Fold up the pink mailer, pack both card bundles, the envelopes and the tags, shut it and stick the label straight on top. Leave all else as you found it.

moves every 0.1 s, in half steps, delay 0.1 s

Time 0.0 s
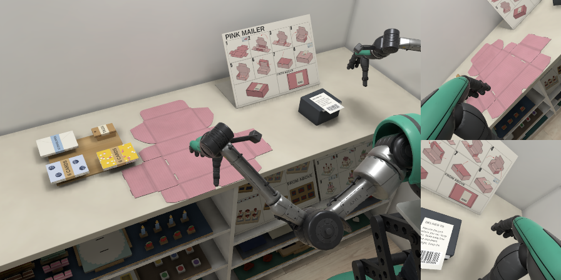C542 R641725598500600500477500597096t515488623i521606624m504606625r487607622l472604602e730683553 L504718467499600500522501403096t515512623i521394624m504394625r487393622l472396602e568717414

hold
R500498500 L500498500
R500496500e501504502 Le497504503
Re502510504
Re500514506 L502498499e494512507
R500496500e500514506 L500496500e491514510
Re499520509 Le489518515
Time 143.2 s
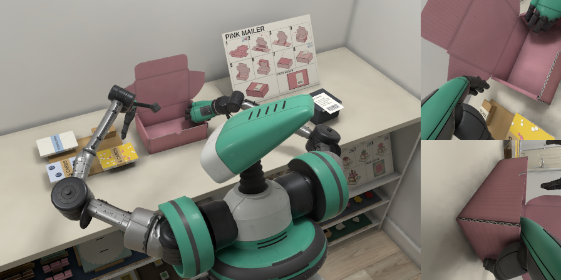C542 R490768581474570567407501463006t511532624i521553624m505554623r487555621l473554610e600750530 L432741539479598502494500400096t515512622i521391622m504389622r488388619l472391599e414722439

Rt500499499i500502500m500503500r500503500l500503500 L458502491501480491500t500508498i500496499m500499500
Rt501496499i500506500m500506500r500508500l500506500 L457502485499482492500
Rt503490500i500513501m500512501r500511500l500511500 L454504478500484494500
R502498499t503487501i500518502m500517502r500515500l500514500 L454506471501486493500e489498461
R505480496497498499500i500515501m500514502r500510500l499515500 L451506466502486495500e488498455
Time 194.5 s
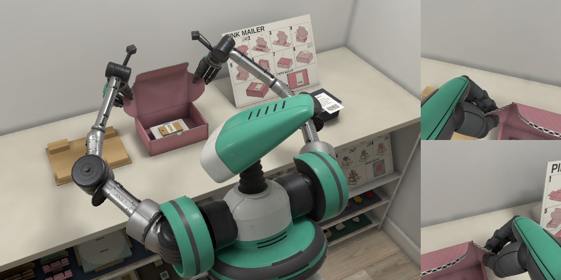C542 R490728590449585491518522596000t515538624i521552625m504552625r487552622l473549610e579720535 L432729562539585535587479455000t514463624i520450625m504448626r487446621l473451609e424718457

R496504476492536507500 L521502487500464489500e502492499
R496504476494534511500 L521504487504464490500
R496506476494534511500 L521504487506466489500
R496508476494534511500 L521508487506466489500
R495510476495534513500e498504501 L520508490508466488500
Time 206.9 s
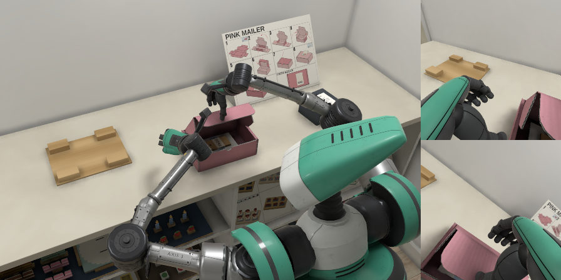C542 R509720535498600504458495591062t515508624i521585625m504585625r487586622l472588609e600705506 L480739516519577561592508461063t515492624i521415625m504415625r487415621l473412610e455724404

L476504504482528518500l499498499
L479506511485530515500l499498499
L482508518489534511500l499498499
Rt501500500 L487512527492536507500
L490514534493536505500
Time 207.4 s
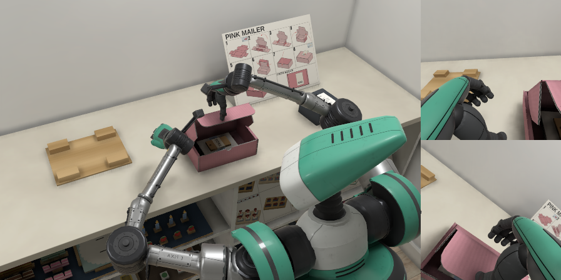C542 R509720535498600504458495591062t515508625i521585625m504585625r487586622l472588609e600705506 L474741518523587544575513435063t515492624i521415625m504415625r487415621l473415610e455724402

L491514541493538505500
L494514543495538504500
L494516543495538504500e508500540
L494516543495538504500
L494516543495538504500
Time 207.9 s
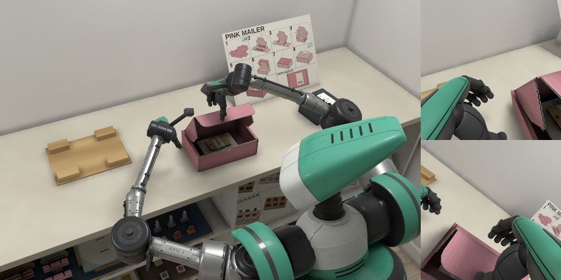C542 R509720535498600504458495591062t515508624i521585625m504585625r487586622l472588609e600705506 L472745529532590529548511413063t515492624i521415625m504415625r487415621l473415610e456725410

L497518545493538503500
L500520543493538505500
L504526542495536504500
Rt501500500 L509534537497536503500
L512536534499534503500
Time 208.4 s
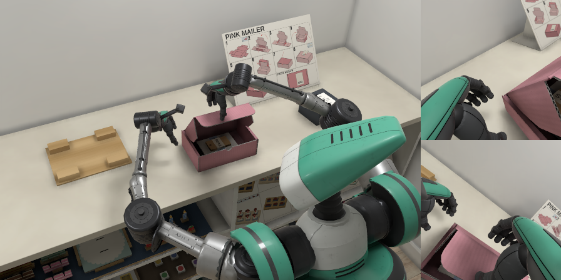C542 R509720535498600504458495591062t515508624i521585625m504585625r487586622l472588609e600705506 L472751539537592512515506401063t515492624i521415625m504415625r487415621l473415610e462727426

L510524520501522502500
L505508507500508500500
hold
hold
hold
hold
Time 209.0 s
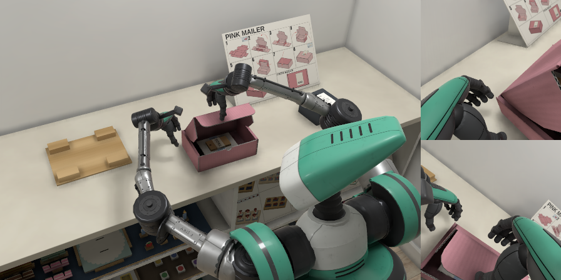C542 R509720535498600504458495591062t516508624i521585625m504585625r487586622l472588609e600705506 L474755543538592506501506400063t515492624i521415625m504415625r487415621l473415610e467729435

L511524511500516500500
L522542521500528500500
L519536520500522500500
Rt500501500 L507512508
Rt499501500
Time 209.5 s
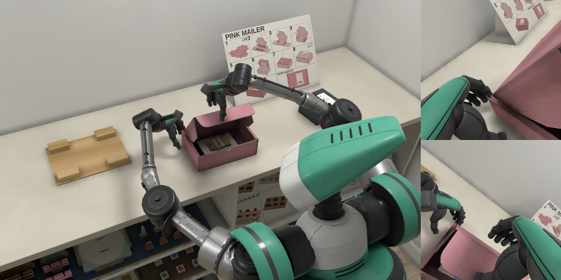C542 R509720535498600504458495591063t516507624i521585625m504585625r487586622l472588609e600705506 L477762546538592501488506401063t515492624i521415625m504415625r487415621l473415610e472732441

hold
Rt499501500
hold
R499506498505500502500 L505502496500502500500
R496516491510500504500e511502506 L515508489
R497528486517502506500 L517510489500502500500
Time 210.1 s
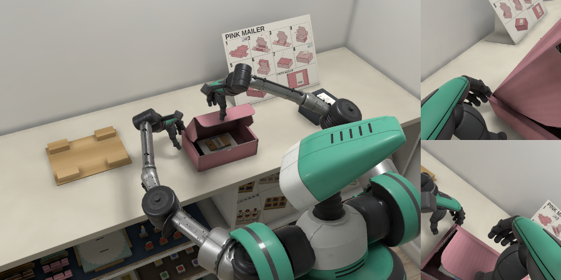C542 R509720534497600506458494590062t515508624i521585625m504585625r487586622l472588609e600705506 L477762546538593501487506401063t515492624i521415625m504415625r487415621l473415610e471732441

R493536483521502509500t501500500 L512506493
R492544486522500511500
R493548492520500511500t502501500
R491548499514500507500
R489544509508500503500t503503500
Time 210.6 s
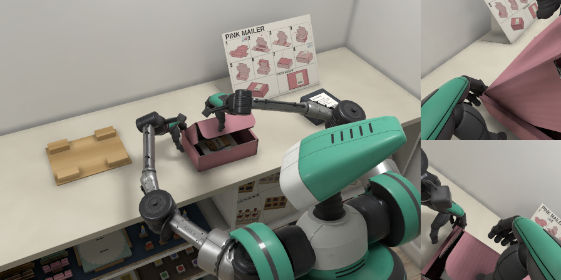C542 R507730532490597522460475588064t513506624i521585625m504585625r487586622l472588609e605710509 L480763544538593501487506401063t515492624i521414625m504415625r487415621l473415610e470733439

R487544516t504504500e497516503
R489544520e497516503
R494544511503502501500t504504501e502516504 Li501502500
R503542497508502503500
R508536484509500505500
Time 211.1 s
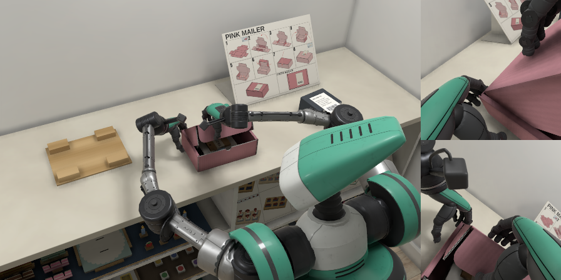C542 R505741535489596526460472587063t516507624i521585625m504585625r487586622l472588609e605714510 L480763544538592501487506401063t515492624i521414625m504415625r487415621l473415610e470733439

R508532477506500504500 Li500502500
R506524478495500498500t500503500m500499500r500498500l500498500
R505512481478500489500t499507500i500495501m500497500r500495500l500495500 Li500503500
R503506481468500485500t498508500i500493501m501495500r500498500
R505510481468500485500i500493500m501494499 Li500501500
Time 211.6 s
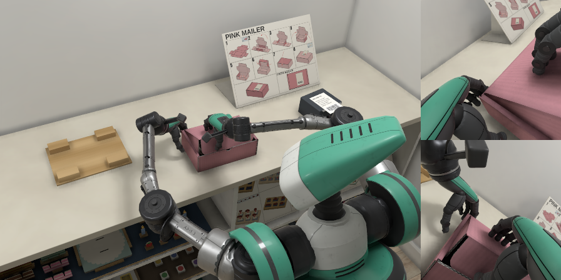C542 R506747530489596524460473588066t516508625i521588625m504590625r487585622l472585609e606717511 L480763544538592500487506401062t515492624i521415625m504415625r487415621l473415610e470733439

R507518484476500488500t500504500r500499500 Li500499500
R506522489484500493500t501506500m500495500l500499500 Li500498500
R505526491490500496500t501508499i500495500m500495500
R505526491t500505499l500498500e505504502
R504518494l500497500e503500501
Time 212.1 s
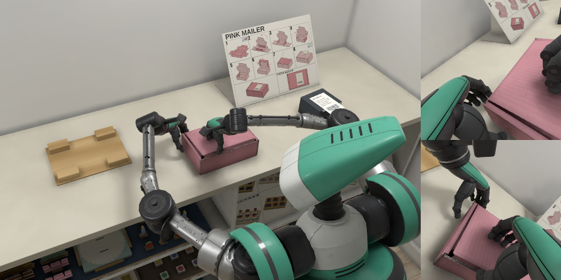C542 R508751526497600506459493591057t515513625i521583625m504587625r488583622l472582609e604718511 L480763544538592500487506401063t515492624i521415625m504415625r487415621l473415610e470733439

R501504497497500499500t500496500i500501500m500500501r500503500l500506500 L496498502
R504486500t500495501 L485484500
R510458503t500499500i500496500m500497500r500500499l500498500 L472462496
R523440508502500499500t500508500i500493500m500495500r500499500l500491500 L466440490e502464504
R539446512506498500500t500510499i500493499m500495499 L469424482501502502500e500456500
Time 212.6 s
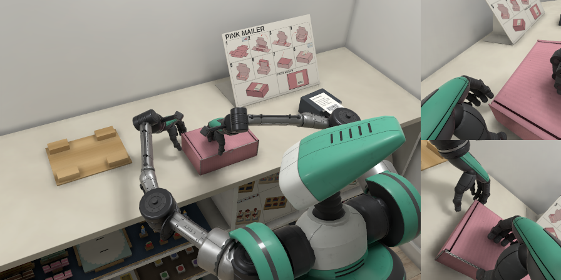C542 R509749525498600505459495591055t515513624i521582625m504583625r487585622l472585609e605717511 L477760544538592500487506401063t515492624i521415625m504415625r487415621l473415610e470732439

R560462521513496499500t500503500i500497500m500497500r500496500l500500499 L480430478502506510500t500493500i500506500m500506500r500506500l499500499
R579476528515496500500t500502500i500496500m500493500r500490500l500497500 L497448482503512523500t500488500i500511500m500511500r500511500l499505499
R591488532518494501500t500502501i500496501m500490501r500488500l500495500e600504513 L511466485504518531500t500488500i500512500m500512500r500512500l499505499
R600494533518494501500i500496500m500495500r500490500l500494500e611506507 L517474484505520533500t500489500i500512500m500512500r500512500l500504498
R602494534518494501500t500503500i500495500m500495500l501495500e611508498 L519476484507520532500t500492500i500505500m500505500r500505500l500507499
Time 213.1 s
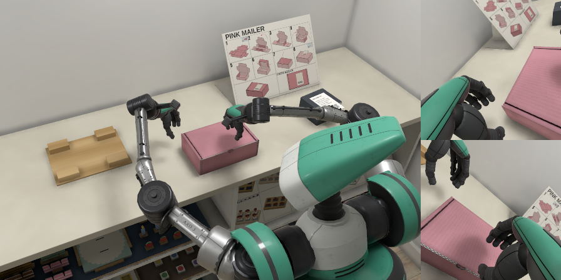C542 R526740531497599516456484588037t515521624i521573625m504573625r488575622l472576609e622715514 L473745540525597500478506403043t515482624i521425625m504424625r487425622l473420610e469723438

R602494534517494500500t500504499i500497499m500498499e610512490 L519476484507520532500t500498500i500505500m500505500r500504500l500509500
R601494535517494500500t501514497i499492499m500495499r500499500e611516481 L517478484505520533500t500497500l500505500
R601496535517496500500t500501500i499500500m499500500e610522473 L519480484505520533500l500503500
R602494534518496501500t500507499i500496500m500498500e607520461 L517484489505514524500t500491498i500505499m500503499
R602496534518494501500t499494502i500502501m500501501e609520449 L509492494503506512500t500499500i500501500m499500500
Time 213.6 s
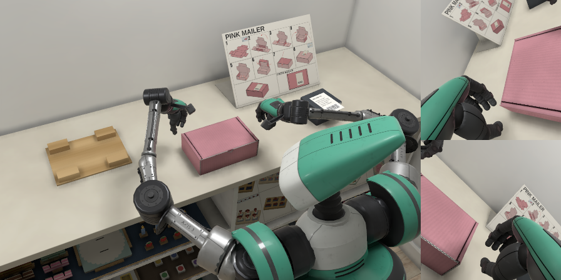C542 R553738541494595532452469582021t516531623i521566625m504567625r488569622l473571609e652718510 L477739535495600503459501409027t515475624i521433625m504433625r487432622l473429609e467718434

R601496536517494500500t499496501 L501498497i500499500m500499500
R601496536517494500500m500501500 Lm500499500
R601496536518494501500t500498500
R602496534518494501500 L500498500
R602496534518496501500
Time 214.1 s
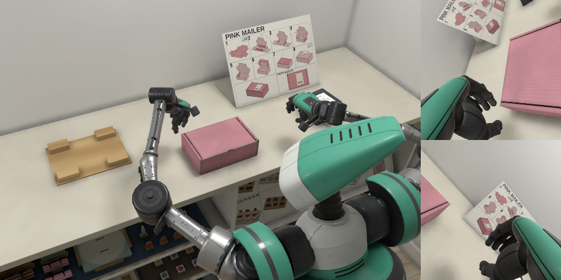C542 R579737551491588547448456573027t515526624i521568626m504568625r488569622l473571609e679724493 L477738535490599505457500410025t515473624i521433625m504433625r487432622l473430609e467718433

R601496535518496501500
R596502534518494501500
R591508532518494501500
R583516529524496501500e532514424
R573526526531500502500
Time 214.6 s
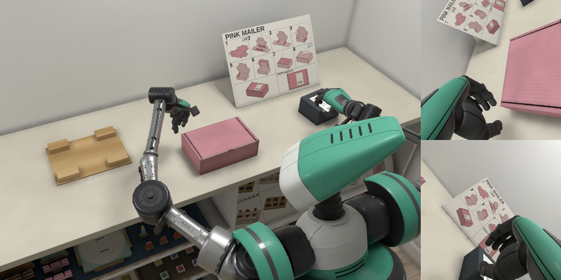C542 R605737561488579561445444562028t515525624i521568626m504568625r488569622l473571609e694728470 L477738535490599505457500410026t515473624i521433625m504433625r487432622l473430609e467718433

R566536523536502503500
R558544520536500503500e511548452
R551548518536500503500
R546548518536500503500
R536544513531500502500e476614469
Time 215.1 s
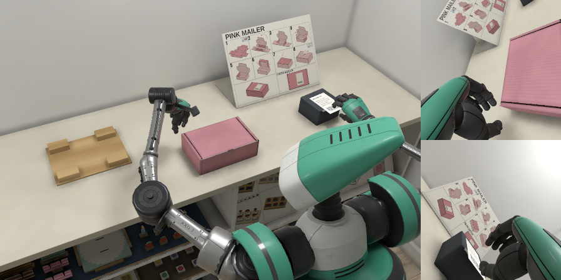C542 R623745568486556582446426541028t515525624i521568626m504568625r488569622l473571609e698739455 L477739535490599504457500410026t515473624i521433625m504433625r487432622l473430609e467718434

R516530507518500501500
hold
hold
hold
hold
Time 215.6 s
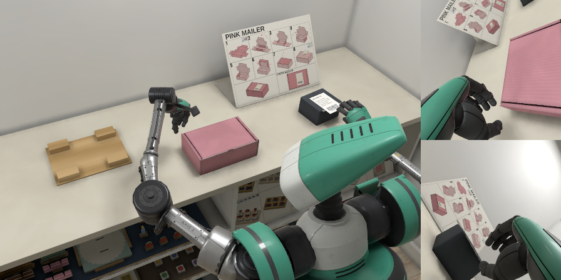C542 R627751570486543589447420530028t515525624i521568626m504568625r488569622l473571609e695755451 L477738535490599505457500410026t515473624i521433625m504433625r487432622l473430609e467717433

hold
L502496499
hold
L502498499
hold
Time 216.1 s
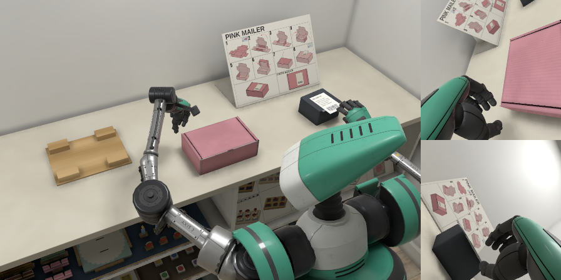C542 R627751570486543589447421530028t515525624i521568626m504568625r488569622l473571609e695754451 L477738535490599505457500410026t515473624i521433625m504433625r487432622l473430609e467717433

hold
R495508519
R491516541e493500542
R485514547e494490550
R482508542e494482550
